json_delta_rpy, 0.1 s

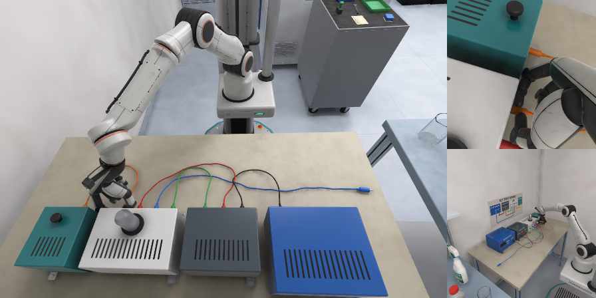R 721 -384 889, 35 30 -89, -9 -93 -35, 0, tips 24 52 154, 37 78 157, 9 64 89, -14 61 79, -32 59 72. Base. Camera 956 -1 1564, -58 -7 -81, -3 100 -6

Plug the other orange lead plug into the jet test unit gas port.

{"arm": {"position": {"x": 0.7, "y": -0.1, "z": -0.2}, "rotation": {"roll": -0.1, "pitch": -0.2, "yaw": 0.0}}, "base": {"forward": 0.3, "left": 0.0, "turn_left": 0.1}}
